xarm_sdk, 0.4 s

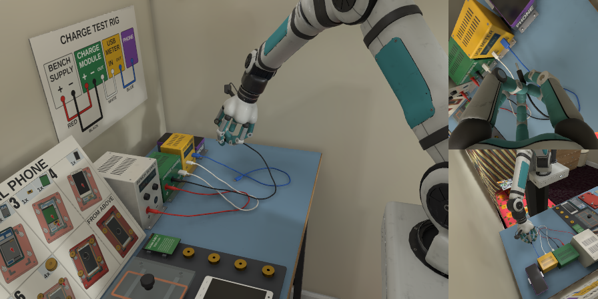R 608 -416 111, 39 5 -92, -91 15 -38, 0, tips 0 -1 128, 14 -4 148, 9 9 132, -9 6 132, -18 -6 147. Base. Camera 272 520 647, 30 -81 -50, -94 -33 -4
arm.set_servo_cartesian([608.4, -416.4, 110.7, -157.5, 6.0, -96.8])
arm.set_gripper_position(1)
arm.move_thumb(0.0, -1.2, 128.4)
arm.move_index(14.2, -3.5, 147.7)
arm.move_middle(8.6, 9.4, 132.1)
arm.move_ring(-8.6, 5.8, 132.2)
arm.move_little(-18.0, -5.8, 146.7)
base.move(0.0, 0.0, 0.0)

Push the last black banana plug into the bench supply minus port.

arm.set_servo_cartesian([596.0, -327.9, 124.5, -151.5, 16.1, -92.2])
arm.set_gripper_position(0)
arm.move_thumb(0.0, 2.1, 126.1)
arm.move_index(11.9, -3.3, 146.8)
arm.move_middle(3.6, 4.4, 127.4)
arm.move_ring(-1.0, 1.0, 126.7)
arm.move_little(-18.2, -5.8, 146.8)
base.move(0.2, 0.0, 0.0)
